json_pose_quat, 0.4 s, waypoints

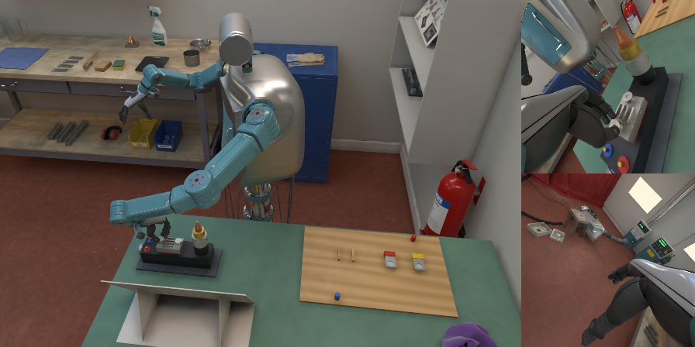R 471 -315 249, 0 0 -100, 100 0 0, 96, tips 15 -12 123, 21 106 124, 4 106 125. L 438 303 123, -1 0 -100, 81 59 -1, 14, tips 17 -35 122, 24 -63 124, 6 -64 124. Base. Camera 338 1417 1283, -19 -75 -64, -97 25 -1
{"right": {"position": [0.471, -0.315, 0.249], "rotation": [0.000, 0.707, 0.707, 0.000], "gripper": 0.096, "thumb": [0.015, -0.012, 0.123], "index": [0.021, 0.106, 0.124], "middle": [0.004, 0.106, 0.125]}, "left": {"position": [0.438, 0.303, 0.123], "rotation": [0.004, -0.453, -0.892, 0.002], "gripper": 0.014, "thumb": [0.017, -0.035, 0.122], "index": [0.024, -0.063, 0.124], "middle": [0.006, -0.064, 0.124]}, "base": [0.000, 0.000, 0.000]}

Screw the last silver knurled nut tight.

{"right": {"position": [0.472, -0.315, 0.249]}, "left": {"position": [0.439, 0.303, 0.122], "rotation": [0.000, -0.151, -0.989, 0.000], "gripper": 0.029, "thumb": [0.015, -0.026, 0.124], "index": [0.024, -0.068, 0.125], "middle": [0.006, -0.068, 0.125]}}
